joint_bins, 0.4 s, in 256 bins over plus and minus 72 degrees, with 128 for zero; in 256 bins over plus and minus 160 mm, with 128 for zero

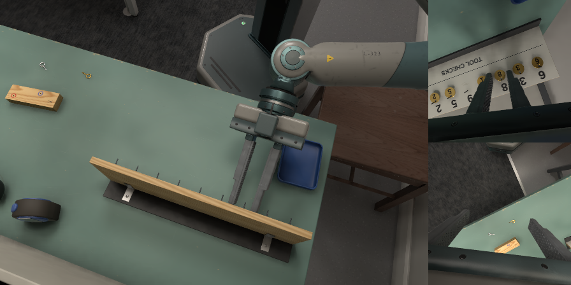R joints 112 5 -92 68 -69 97 -116, 642 49 220, 0 0 -100, 0 100 0, 128. L joints 75 83 -85 124 16 -75 79, 613 609 89, 75 53 -41, -50 85 19, 30. Torso joints 566. Camera 724 662 620, -23 -31 -92, -82 58 1

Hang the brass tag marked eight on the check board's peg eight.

128 128 128 128 128 128 128 255 128 129 129 133 128 125 129 60 128
